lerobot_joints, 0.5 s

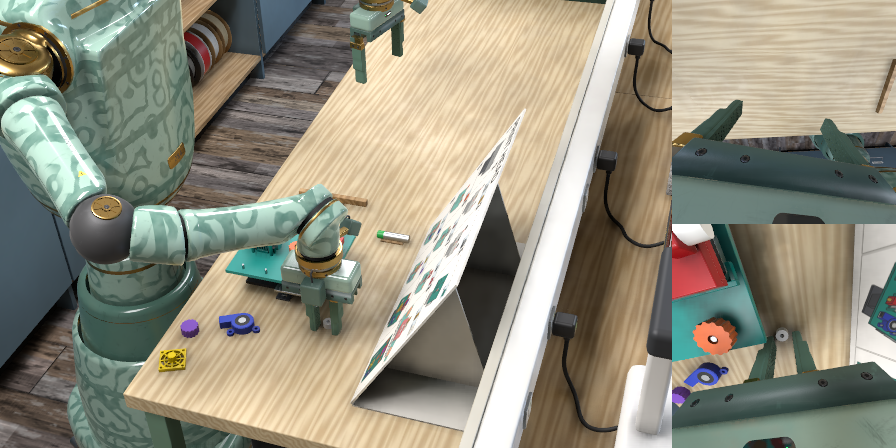R joints 73 40 -83 82 103 -96 -18, 523 -251 14, 0 0 -100, 100 0 0, 24. L joints 95 65 -92 113 121 -105 65, 432 317 151, 1 0 -100, -29 -96 0, 110. Torso joints 357. Base. Camera 973 -1252 1055, -31 73 -61, 94 34 -6
{"right_j1.pos": 73.4, "right_j2.pos": 40.3, "right_j3.pos": -83.2, "right_j4.pos": 82.4, "right_j5.pos": 102.9, "right_j6.pos": -95.7, "right_j7.pos": -18.5, "right_grip.pos": 22, "left_j1.pos": 95.3, "left_j2.pos": 64.9, "left_j3.pos": -92.3, "left_j4.pos": 113.1, "left_j5.pos": 121.5, "left_j6.pos": -105.5, "left_j7.pos": 64.6, "left_grip.pos": 100, "t1.pos": 356.6, "forward.pos": 0.0, "left.pos": 0.0, "turn_left.pos": 0.0}

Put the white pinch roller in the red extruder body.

{"right_j1.pos": 73.5, "right_j2.pos": 40.2, "right_j3.pos": -83.3, "right_j4.pos": 82.6, "right_j5.pos": 102.9, "right_j6.pos": -95.8, "right_j7.pos": -18.1, "right_grip.pos": 21, "left_j1.pos": 95.3, "left_j2.pos": 64.9, "left_j3.pos": -92.3, "left_j4.pos": 113.1, "left_j5.pos": 121.5, "left_j6.pos": -105.5, "left_j7.pos": 64.6, "left_grip.pos": 100, "t1.pos": 356.6, "forward.pos": 0.0, "left.pos": -0.1, "turn_left.pos": 0.0}
